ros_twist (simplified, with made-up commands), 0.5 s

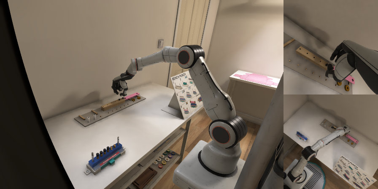R 820 -91 879, -1 0 -100, 100 1 -1, 7, tips 24 46 155, 25 88 157, 9 61 105, -14 57 94, -30 55 85. Base. Camera -19 693 1406, 57 -71 -41, -76 -65 7

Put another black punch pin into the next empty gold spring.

twist: {linear: {x: 0.007, y: -0.011, z: 0.000}, angular: {x: 0.01, y: 0.00, z: 0.01}}
gripper: {position: 0.008}
thumb: {thumb_x: 0.000, thumb_y: 0.000, thumb_z: 0.000}
index: {index_x: 0.000, index_y: 0.000, index_z: 0.000}
middle: {middle_x: 0.000, middle_y: 0.000, middle_z: 0.000}
ring: {ring_x: 0.000, ring_y: 0.000, ring_z: 0.000}
little: {little_x: 0.000, little_y: 0.000, little_z: 0.000}
cmd_vel: {linear: {x: 0.000, y: 0.000}, angular: {z: 0.000}}
